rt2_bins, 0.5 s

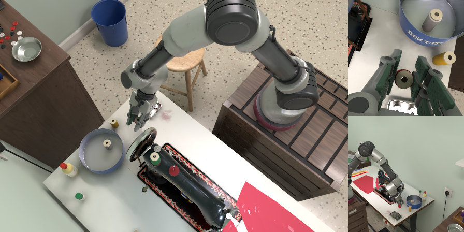R 649 -454 82, 48 2 -88, 1 -100 -1, 27. Camera 854 -85 1138, -28 -24 -93, -66 75 0

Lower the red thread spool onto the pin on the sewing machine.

0 132 139 214 128 128 135 216
